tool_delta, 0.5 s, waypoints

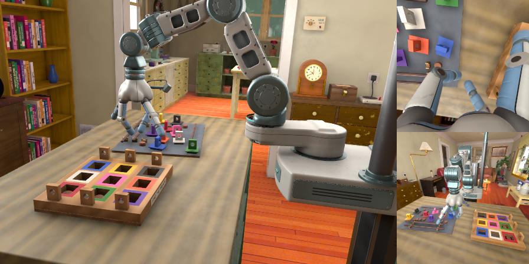R -185 305 1007, 0 100 0, -69 0 -72, 15, tips 0 -17 158, 124 0 138, 0 17 158, -124 0 138. Base. Camera 396, 1 29 96, 100 -4 0

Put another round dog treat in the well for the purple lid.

R451439518500499495501t500500500i500500500m500500500r500500500 B500500500
